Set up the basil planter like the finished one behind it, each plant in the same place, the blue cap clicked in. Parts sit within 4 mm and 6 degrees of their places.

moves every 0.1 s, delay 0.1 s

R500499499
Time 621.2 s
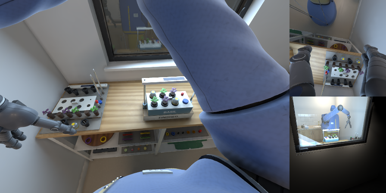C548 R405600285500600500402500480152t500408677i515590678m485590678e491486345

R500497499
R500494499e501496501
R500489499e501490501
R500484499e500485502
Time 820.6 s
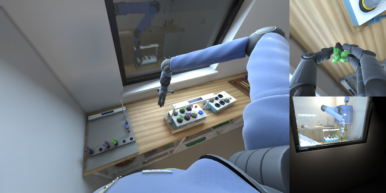C548 R545682398500600500473500404021t500480677i515523678m485523678e633545358

R559492524e534497475
R561494518500499499500e532499475
R562494515500499499500e530500475
R562495513501499499500e530503474
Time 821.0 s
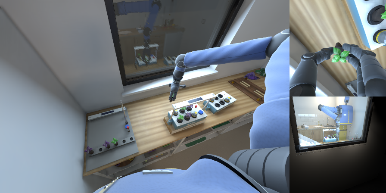C548 R571679408500600499474499403021t500480677i515523678m485523678e647543346

R562495511501499499500
R563496508e529513472
R564497506500499499500
R565498503
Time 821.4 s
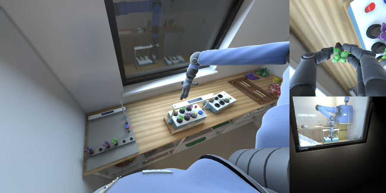C548 R595678412500600500475500403021t500480677i515523678m485523678e657546337

R564497501501499499500
R564498497
R564499494e520504473
R564500490500499500500e518503474
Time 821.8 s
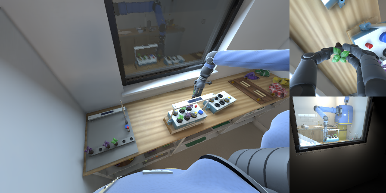C548 R627678413500600500477500403021t500480677i515523678m485523678e670549320

R563501488e517504474
R562502485500499499500
R561502483
R556502483
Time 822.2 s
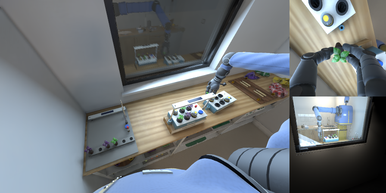C548 R651678408500600500478500402021t500480677i515523678m485523678e675550311

R550502485
R541502488
R532502490
R521502493501499499500
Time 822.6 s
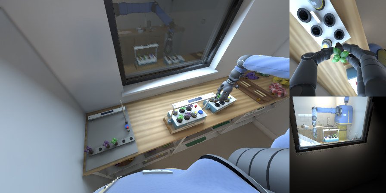C548 R675681402500600500478499402021t500480677i515523678m485523678e681554301

R513501495
R506500497500500499500
hold
hold
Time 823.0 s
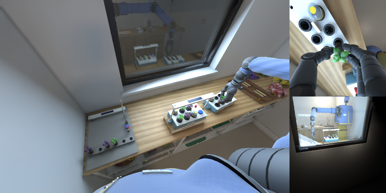C548 R680682401500600500479500402021t500480677i515523678m485523678e681554299

hold
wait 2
R498497498
hold
hold
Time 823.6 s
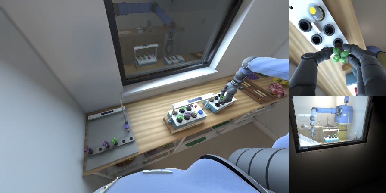C548 R680682400501600500479500402021t500480677i515523678m485523678e681554299

hold
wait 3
R500504499498500501500
R501511500496500502500
R500517501497500502500
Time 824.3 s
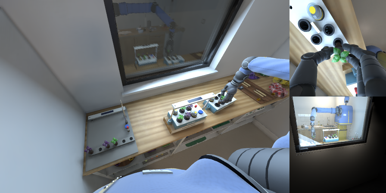C548 R680683401499600498479498402021t500480677i515523678m485523678e680554303

R500519500
R499517498e495510510
R499515497e496512507
R499513497m500494498
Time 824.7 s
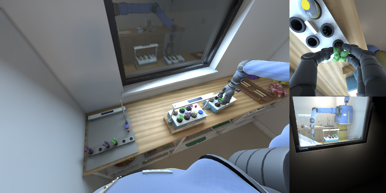C548 R681692401498600496479495402019t500481677i515522678m485523678e678558306

R499510499
R499507499
R499505499t500503499m500496499
R499502499t500501500i500499500m500499500
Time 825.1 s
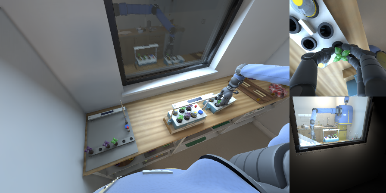C548 R681697401498600496479495402018t500481677i515522678m485522678e677559307

Rt500499500i500501500m500501500
Rt500498500i500503500m500503500
Rt500497499i500504500m500504500
Rt500496499i500505500m500505500
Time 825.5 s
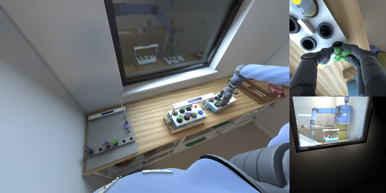C548 R681698401498600496479496402022t500479677i515523677m485524678e677560308

Rt500485500i500513501m500513501
Rt500480500i500517500m500517500
Ri500513500m500512500
Rt500491500i500507500
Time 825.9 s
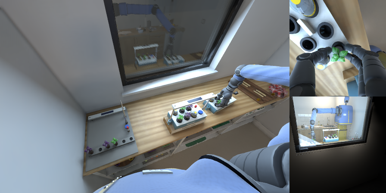C548 R681698401498600496479496402051t500463677i515536678m485537678e677560307

hold
hold
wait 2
R499487498
R499476498
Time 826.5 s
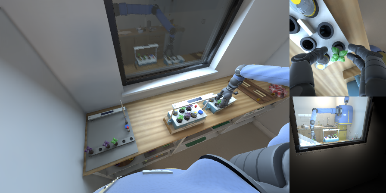C548 R681698401498600496479496402060t500458677i515540678m485540678e678559306

R499466499
R496463499
R478468503500499500500
R458477508500498500500
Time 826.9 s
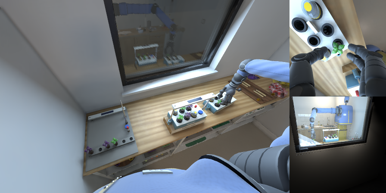C548 R679684401498600497479497402060t500458677i515540678m485540678e680557303

R443484511499496500500
R437488512499496500500e486493526
R435489512500496500500e486493526
R435489512500496500500e483494529
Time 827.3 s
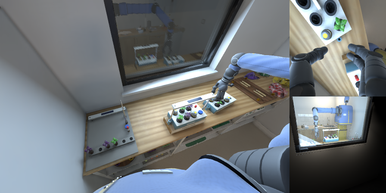C548 R655678406499600497484496401060t500458677i515540678m485540678e676554310

R436490510500496500500e483496529
R436490510500496500500e480495531
R435492508500496501500e480496530
R434491506500496501500e478498530
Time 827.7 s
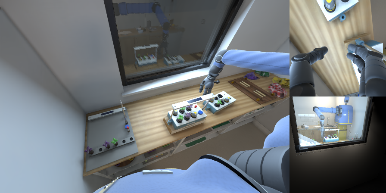C548 R628675412500600497490497401060t500458677i515540678m485540678e668552323

R434491503500496501500e478498529
R434492500500496500500e478497528
R434491496500496500500e475496529
R435491492500497501500e476498526
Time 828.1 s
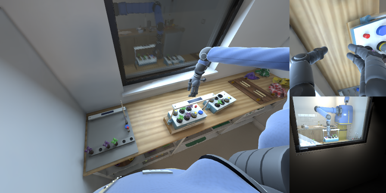C548 R599672413500600497496497400060t500458677i515540678m485540678e658550335

R435492486500497501500e478498523
R437493481500497501500e478499522
R438493476500496500500e477499522
R440494472500496500500e475491522
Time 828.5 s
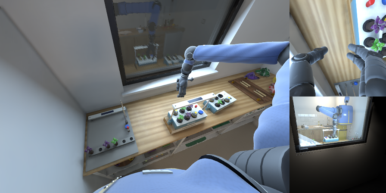C548 R575669409500600497500497400060t500458677i515540678m485540678e651548343

R441496469500496501500e474486521
R442496467500496501500e472488521
R444498464500495500500
R446500461500494500500
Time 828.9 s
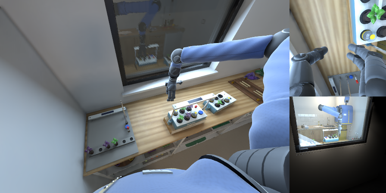C548 R547668394500600498507498400060t500458677i515540678m485540678e635543355

R448502459499492501500
R450505457499491501500e469505520
R451506456500491501500e463503521
R451507454500491500500
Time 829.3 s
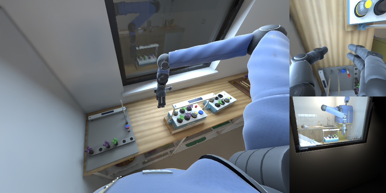C548 R525669377501600498519498402060t500458677i515540678m485540678e620544365

R450507455499492500500
R449508456499492500500
R449508458500491501500e448509520
R449508459500491501500
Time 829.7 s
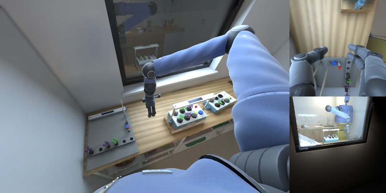C548 R503674358501600498531498405060t500458677i515540678m485540678e597548376

R447508460500491501500
R447510461500490500500e436513513
R446509463500489500500
R445509463500489500500
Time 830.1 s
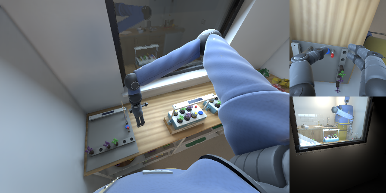C548 R481678342501600499545499411060t500458677i515540678m485540678e566553382

R445509464500489501500
R445510463500489501500e435515498
R446510464500489501500e433513493
R446510465500489501500e435509490
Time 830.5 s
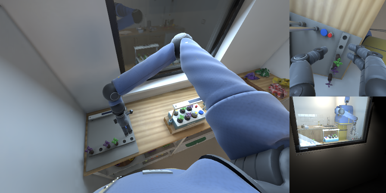C548 R457682327501600499559499419060t500458677i515540678m485540678e535558381

R450509467500489501500e435492487
R456509471500490501500e441490485
R464507476500492500500e455498487
R471505482500494501500
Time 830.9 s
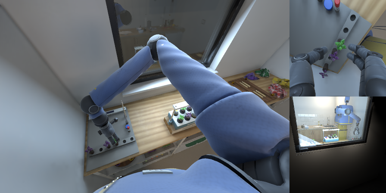C548 R437687314501600500571499430060t500458677i515540678m485540678e510557375

R480504487500496501500
R488502491500497501500
R494501495
hold
